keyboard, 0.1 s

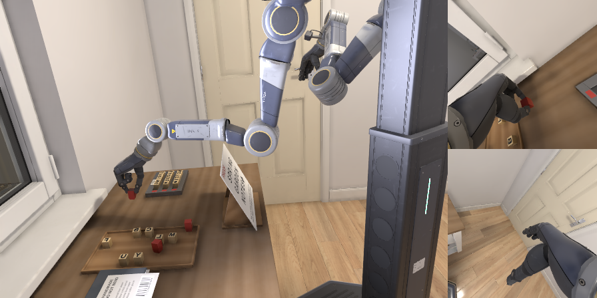R 328 216 1304, 0 100 0, -46 0 89, 96, tips 15 -12 123, 21 106 124, 4 106 125, -13 107 122, -28 104 102. L -348 449 934, -10 100 0, 99 10 -5, 7, tips 15 -30 124, 16 -60 125, 7 -45 63, -10 -43 56, -22 -42 51. Base. Camera 550, -4 34 94, 99 10 0

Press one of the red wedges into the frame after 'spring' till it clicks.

L> d7 f1 w27 x7
